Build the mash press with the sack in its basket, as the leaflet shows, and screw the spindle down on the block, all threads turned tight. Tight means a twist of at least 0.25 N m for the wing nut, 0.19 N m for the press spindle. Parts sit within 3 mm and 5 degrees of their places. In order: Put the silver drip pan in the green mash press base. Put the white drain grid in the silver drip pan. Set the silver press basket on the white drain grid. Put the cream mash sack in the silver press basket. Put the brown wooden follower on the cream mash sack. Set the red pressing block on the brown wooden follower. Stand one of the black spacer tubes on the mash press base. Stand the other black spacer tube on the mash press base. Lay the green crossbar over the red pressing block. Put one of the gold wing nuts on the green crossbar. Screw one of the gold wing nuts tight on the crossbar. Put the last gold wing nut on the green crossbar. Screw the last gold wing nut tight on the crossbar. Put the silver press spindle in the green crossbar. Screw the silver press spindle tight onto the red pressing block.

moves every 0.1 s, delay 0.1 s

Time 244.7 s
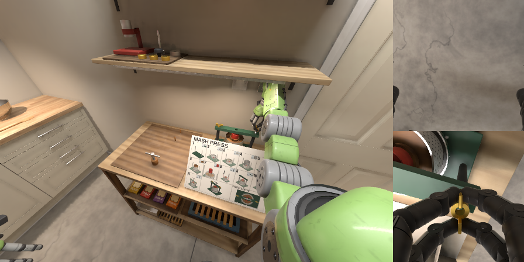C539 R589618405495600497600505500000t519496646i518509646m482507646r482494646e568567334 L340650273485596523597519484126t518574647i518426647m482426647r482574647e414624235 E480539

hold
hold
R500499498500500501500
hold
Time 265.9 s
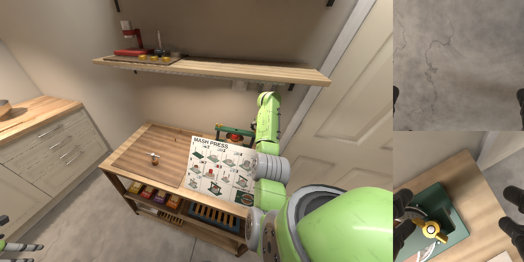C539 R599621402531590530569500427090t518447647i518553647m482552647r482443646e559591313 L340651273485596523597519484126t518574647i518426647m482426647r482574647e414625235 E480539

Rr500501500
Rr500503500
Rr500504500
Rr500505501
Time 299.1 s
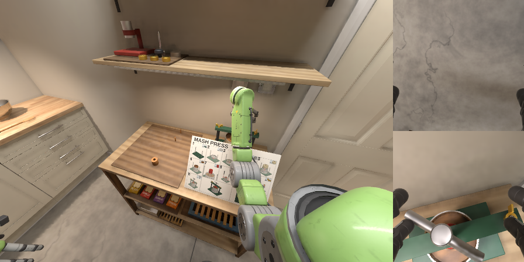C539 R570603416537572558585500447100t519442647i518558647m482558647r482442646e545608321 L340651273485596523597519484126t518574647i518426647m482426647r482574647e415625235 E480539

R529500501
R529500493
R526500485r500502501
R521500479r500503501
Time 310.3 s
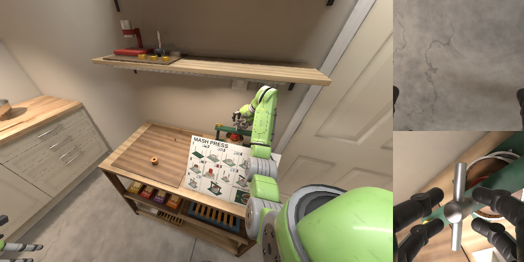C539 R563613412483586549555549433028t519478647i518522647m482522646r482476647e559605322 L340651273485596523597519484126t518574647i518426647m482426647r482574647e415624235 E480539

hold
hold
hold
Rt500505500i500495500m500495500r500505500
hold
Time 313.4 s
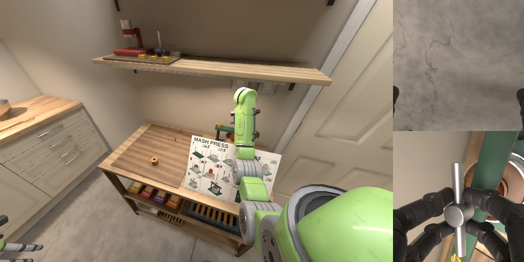C540 R563614412520586548496549413005t518490647i518511646m482510646r482492645e547608322 L340651273485596523597519484126t518574647i518426647m482426647r482574647e415624235 E480539

R500498498500519500500r500528484
R500498498500514500500
R500497497500509501500r500524486
Ri500470482r500522488
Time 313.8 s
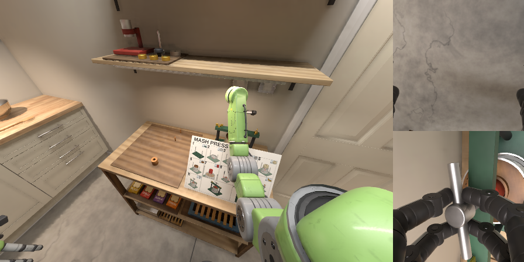C540 R563614412532585541474549417005t517489647i518510646m482510646r482495644e543606324 L340651273485596523597519484126t518574647i518426647m482426647r482574647e415624234 E480539

R500497496501502501500
Rr500520489
hold
R500497496500504501500
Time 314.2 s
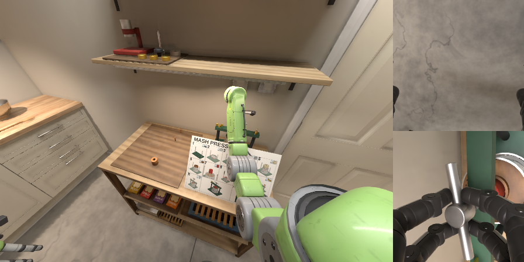C540 R563614412533585540472550418005t517488647i518510646m482510646r482496644e542606324 L340651273485596523597519484126t518574647i518426647m482426647r482574647e415624234 E480539

R500497497500508501500
R500497497500511501500
R499497497500511501500t502529484r499518490
R499497496501509501500i499472483r499516491
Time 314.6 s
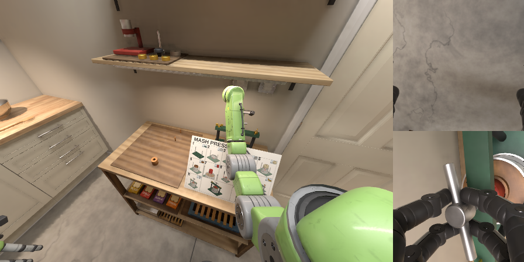C540 R563614412537585537465549420005t517487647i518509646m482510646r482497643e541604325 L340651273485596523597519484126t518574647i518426647m482426647r482574647e415624234 E480539

Ri499473483r499514492
hold
R500497496500502502500t503531483i499474484m499465477r499513493
hold
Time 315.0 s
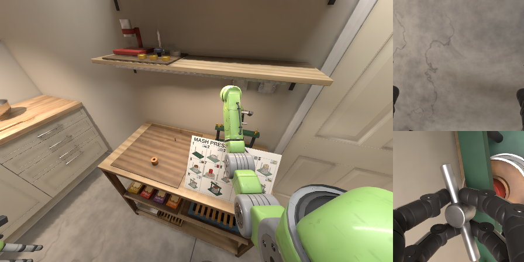C540 R563614412540585535460550423006t517486648i518508645m482510646r482498643e540603325 L340651273485596523597519484126t518574647i518426647m482426647r482574647e415624234 E480539

Ri499474484m499465477r499513494
Rt501517493i499486493m499480491r499507497
Rt499500500i500499500m500499500r500501500
Rt500499500i500501500m500501500r500499500
Rt501499500i500502500m500501500r500499500
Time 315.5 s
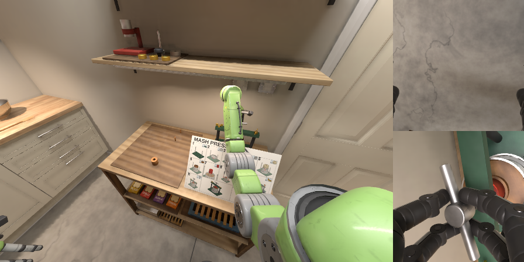C540 R563614412540585534460550423008t516484648i518508646m482512647r482497644e540603326 L340651273485596523597519484126t518574647i518426647m482426647r482574647e415624234 E480539

Rt501499499i500503500m500501499r500499499
Rt501499499i500503500m500501499r500498499
Rt501494498i500509500m500508498r500487500
Rt502492498i500511500m500511498r500481501
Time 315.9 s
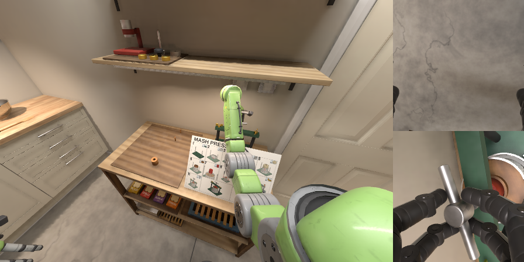C540 R563614412540585534458550424014t517481648i518511646m482515647r482494644e540603326 L340651273485596523597519484126t518574647i518426647m482426647r482574647e415624235 E480539

Rt502494499i500510501m500512499r500482502
Rt501499500m500506500r500491502
R498495497i500503501m500500501
R494486494t500502500
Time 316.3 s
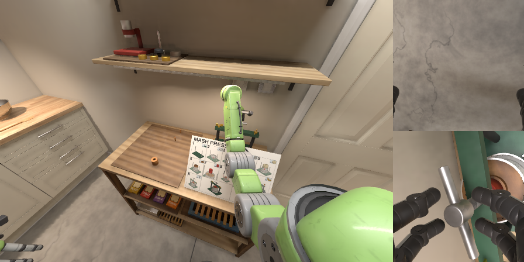C539 R563614412539586534458549424030t519475646i518522646m482525646r482476646e540603327 L340651273485596523597519484126t518574647i518426647m482426647r482574647e415624235 E480539

R493482491502500500500i500501500
R495484489506499498500
R501489486512498497500
R510494481517498495500
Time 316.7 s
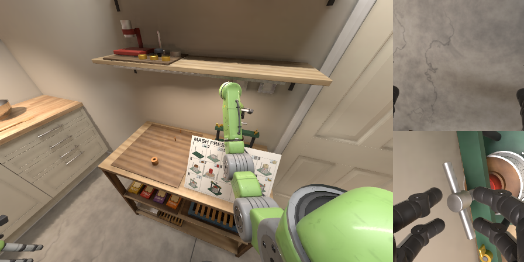C539 R560607409540582540460555427030t519477646i518523647m482523647r482477646e539603325 L340651273485596523597519484126t518574647i518426647m482426647r482574647e415624235 E480539

R522501474519497495500
R534508468520497495500
R543510463516497498500
R548508461509498501500
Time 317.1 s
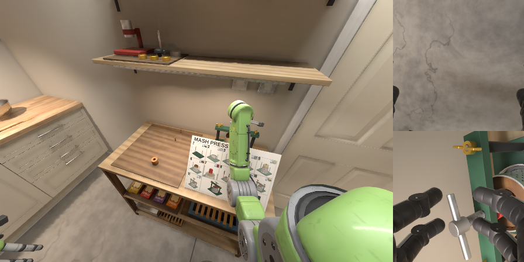C539 R571608398543564563468576444030t519477646i518523647m482523647r482477646e543623309 L340651273485596523597519484126t518574647i518426647m482426647r482574647e415624235 E480539

R550502460499499505500
R549495459489499510500
R545488460484499512500
R540484463483500511500
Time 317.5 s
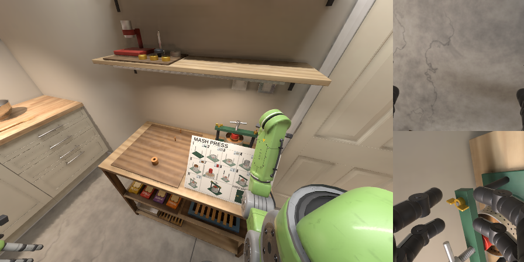C539 R592608380534572561461570440030t519477646i518523647m482523647r482477646e554627299 L340651274485596523597519484126t518574647i518426647m482426647r482574647e415624236 E480539

R531485469488501507500
R521489476494501503500e509477488 Le500501500
R512494485498501500500e502489490
R505497494e500496495 Le500501500
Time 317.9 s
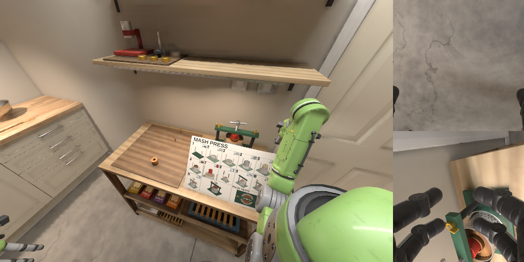C539 R603604368528582550456557431030t519477646i518523647m482523647r482477646e564615297 L340652274485596523597519484126t518574647i518426647m482426647r482574647e414626236 E480539

hold
hold
hold
hold
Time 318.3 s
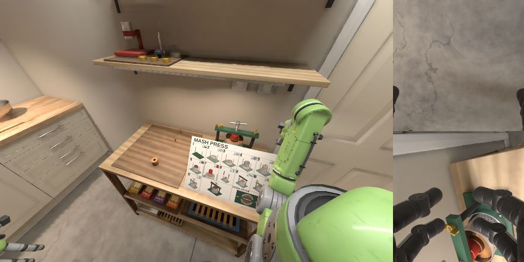C539 R604604367529582550456557431030t519477646i518523647m482523647r482477646e564614296 L340652274485596523597519484126t518574647i518426647m482426647r482574647e415626236 E480539

hold
R500500498
hold
hold
hold
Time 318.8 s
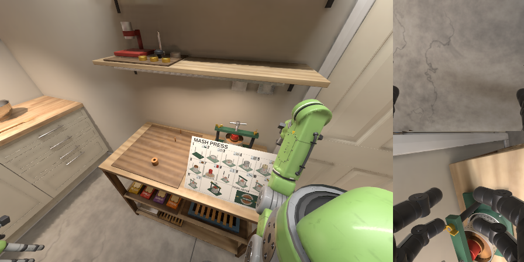C539 R604604367529582550456557431030t519477646i518523647m482523647r482477646e564614296 L340652274485596523597519484126t518574647i518426647m482426647r482574647e414626236 E480539

hold
hold
hold
hold
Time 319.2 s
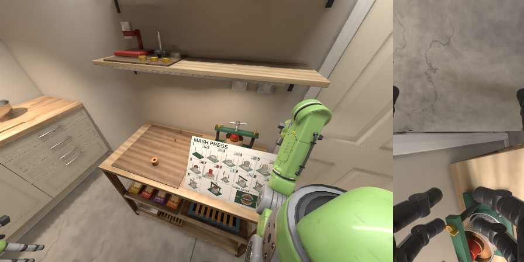C539 R604604367529582550456557431030t519477646i518523647m482523647r482477646e564614295 L340652274485596523597519484126t518574647i518426647m482426647r482574647e414626236 E480539

hold
hold
hold
hold
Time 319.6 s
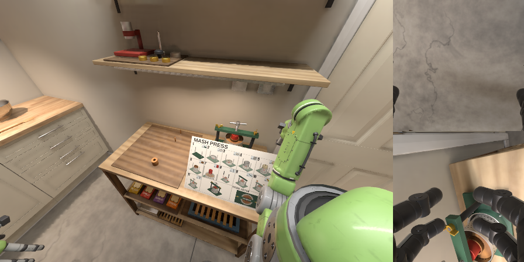C539 R604604367529582550456557431030t519477646i518523647m482523647r482477646e564614296 L340652274485596523597519484126t518574647i518426647m482426647r482574647e414626236 E480539

done
